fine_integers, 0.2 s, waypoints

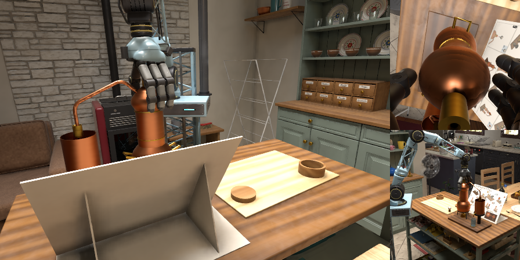R 657 99 324, -1 1 -100, 68 73 0, 115, tips 0 -70 176, 30 68 178, 0 68 178, -30 67 178. Camera 1348 331 436, -95 -13 -28, -12 99 -3
65715,9879,32352,-11469,-29118,-31,11469,0,-6982,17576,3034,6764,17836,0,6817,17810,-3034,6743,17836

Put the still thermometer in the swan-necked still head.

65728,9892,33587,-11469,-29118,-31,11413,0,-6951,17581,3034,6718,17825,0,6786,17812,-3034,6697,17825
